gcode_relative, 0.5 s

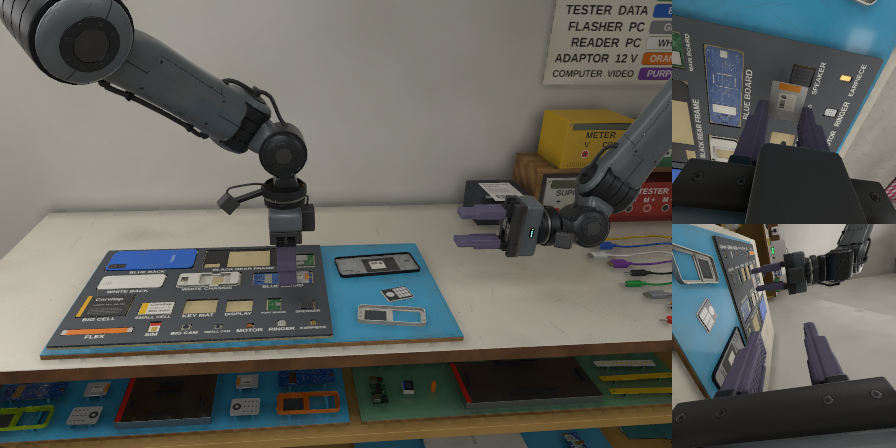R 127 -102 134, 38 93 1, -3 1 100, 42. L 218 185 72, 0 -1 -100, -93 37 -1, 33. Base. Camera -499 472 499, 81 -42 -40, -46 -89 1

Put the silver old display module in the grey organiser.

T1 G91 G1 X-0.1 Y0.2 Z0.0 A30.2 B51.0 C15.0 S41.6
T2 G91 G1 X24.5 Y83.9 Z-32.4 A-0.5 B0.2 C-0.5 S30.9
